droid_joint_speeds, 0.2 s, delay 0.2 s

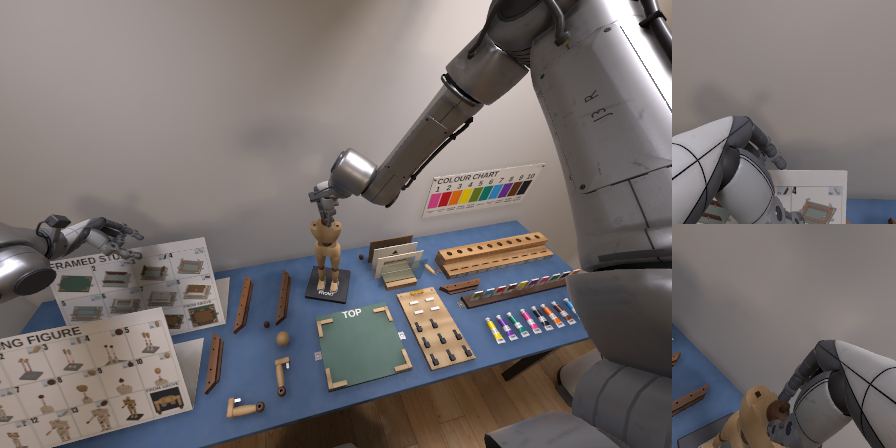R joints 118 42 -146 111 26 -24 132, 668 -110 338, -1 1 -100, 98 20 0, 11, tips 15 31 134, 16 68 136, 7 48 68, -11 47 60. L joints 31 77 -40 110 59 -38 76, 671 378 340, 15 -56 -81, -96 -28 2, 34, tips 13 -16 134, 17 -86 136, 7 -47 80, -11 -43 71. Torso joints 860. Base. Head -13 42. Camera 138 -15 805, 72 -17 -67, -23 -97 0

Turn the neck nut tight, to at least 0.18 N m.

[0.01, -0.01, 0.00, 0.00, 0.01, 0.00, 0.00, 1.00, 0.000, 0.000, 0.000, 0.000, 0.000, 0.000, 0.000, 0.000, 0.000, 0.000, 0.000, 0.000, 0.00, 0.01, 0.00, 0.00, 0.01, 0.01, -0.01, 0.67, 0.000, 0.000, 0.000, 0.000, 0.000, 0.000, 0.000, 0.000, 0.000, 0.000, 0.000, 0.000, -0.001, 0.000, 0.000, 0.00, 0.00, 0.00]
